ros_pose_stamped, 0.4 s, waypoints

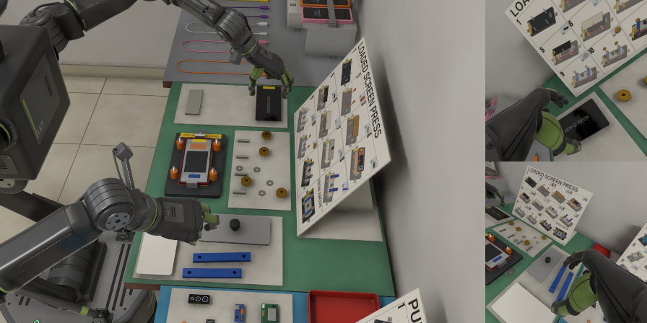R 467 -297 153, -7 33 -94, 98 20 0, 76, tips 15 2 124, 24 92 126, 6 92 126, -10 40 66, -21 39 59. L 625 238 60, 1 0 -100, -100 0 -1, 76, tips 15 -1 125, 24 -92 126, 6 -93 125, -10 -40 67, -22 -39 59. Base. Camera 607 -860 934, -3 69 -73, 100 6 1
right_pose: {position: {x: 0.4669, y: -0.2972, z: 0.1532}, orientation: {x: -0.625, y: -0.762, z: -0.106, w: 0.132}}
right_gripper: {position: 0.0756}
right_thumb: {thumb_x: 0.0145, thumb_y: 0.0015, thumb_z: 0.1244}
right_index: {index_x: 0.0241, index_y: 0.0917, index_z: 0.1258}
right_middle: {middle_x: 0.0061, middle_y: 0.0925, middle_z: 0.1255}
right_ring: {ring_x: -0.0095, ring_y: 0.0398, ring_z: 0.0664}
right_little: {little_x: -0.0210, little_y: 0.0387, little_z: 0.0594}
left_pose: {position: {x: 0.6248, y: 0.2382, z: 0.0603}, orientation: {x: -0.708, y: 0.707, z: -0.004, w: 0.002}}
left_gripper: {position: 0.0762}
left_thumb: {thumb_x: 0.0147, thumb_y: -0.0013, thumb_z: 0.1246}
left_index: {index_x: 0.0235, index_y: -0.0923, index_z: 0.1256}
left_middle: {middle_x: 0.0062, middle_y: -0.0927, middle_z: 0.1254}
left_ring: {ring_x: -0.0100, ring_y: -0.0397, ring_z: 0.0665}
left_little: {little_x: -0.0216, little_y: -0.0393, little_z: 0.0593}
base: {forward: 0.0000, left: 0.0000, turn_left: 0.000}

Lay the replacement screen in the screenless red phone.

right_pose: {position: {x: 0.4669, y: -0.2974, z: 0.1532}, orientation: {x: -0.625, y: -0.762, z: -0.106, w: 0.132}}
right_thumb: {thumb_x: 0.0146, thumb_y: 0.0016, thumb_z: 0.1244}
right_index: {index_x: 0.0240, index_y: 0.0920, index_z: 0.1258}
right_middle: {middle_x: 0.0061, middle_y: 0.0927, middle_z: 0.1255}
right_ring: {ring_x: -0.0095, ring_y: 0.0399, ring_z: 0.0665}
right_little: {little_x: -0.0208, little_y: 0.0387, little_z: 0.0594}
left_pose: {position: {x: 0.6263, y: 0.2398, z: 0.0527}, orientation: {x: -0.708, y: 0.706, z: -0.006, w: 0.005}}
left_thumb: {thumb_x: 0.0147, thumb_y: -0.0024, thumb_z: 0.1246}
left_middle: {middle_x: 0.0062, middle_y: -0.0929, middle_z: 0.1254}
left_ring: {ring_x: -0.0100, ring_y: -0.0398, ring_z: 0.0665}
left_little: {little_x: -0.0214, little_y: -0.0392, little_z: 0.0594}
